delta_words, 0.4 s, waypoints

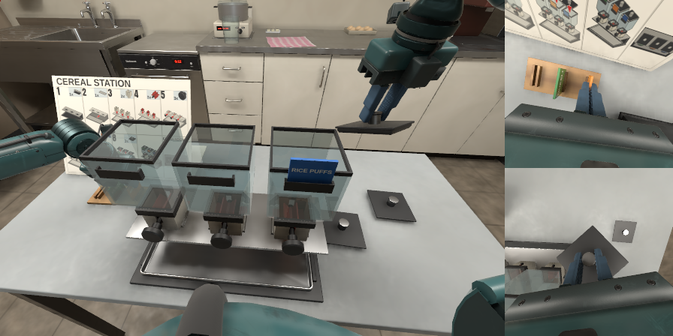R 224 188 358, -2 99 16, 98 0 18, 23. L -333 426 410, 0 94 34, 100 1 -5, 3. Base. Camera 484, 0 67 74, 100 0 0

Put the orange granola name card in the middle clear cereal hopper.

R right 0 close 5 L right 26 up 133 near 16 tipnear 4 cw 17 tipleft 2 close 3
